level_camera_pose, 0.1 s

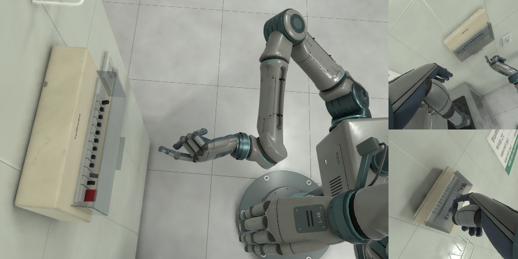R -30 828 298, -76 -11 64, -60 -26 -76, 0, tips 33 78 94, 29 110 116, 5 29 74, -8 26 69, -19 29 64. L 139 611 67, 0 100 0, 100 0 5, 93, tips 15 10 122, 21 -103 119, 4 -105 123, -13 -106 119, -28 -102 98. Camera 2183, 1 94 34, 100 -1 0
R492707324424489564440474424000t500500500i500500500m500500500r500500500l500500500 L535653267500600500600500505093t500500500i500500500m500500500r500500500l500500500

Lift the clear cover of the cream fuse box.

R488711323423476559445480419000l501500501
